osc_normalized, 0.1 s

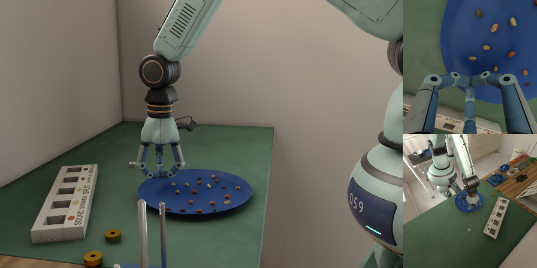R 451 -237 33, 3 -2 -100, 6 100 -2, 3, tips 0 -9 133, 9 5 133, -8 5 133. Base. Camera 523 631 363, -19 -95 -25, -98 20 0

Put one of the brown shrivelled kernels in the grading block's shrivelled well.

[0.031, -0.006, 0.022, -0.001, -0.007, -0.021, 0.99, 0.000, 0.000, 0.000, 0.000, 0.000, 0.000, 0.000, 0.000, 0.000, 0.000, 0.000, 0.000]
